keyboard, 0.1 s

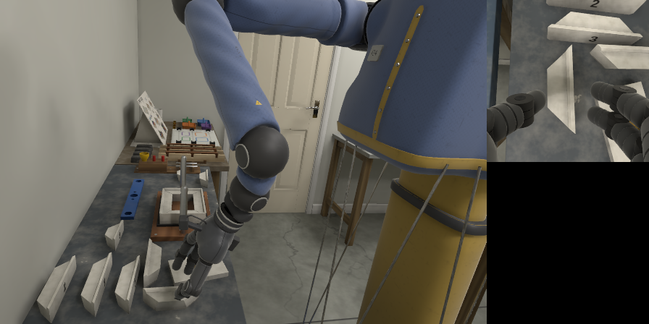R -90 473 562, -47 88 10, -10 -16 98, 47, tips 0 -36 177, 15 34 178, -15 34 178. Camera 551, 3 33 94, 100 -9 0

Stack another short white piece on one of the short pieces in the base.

> x1
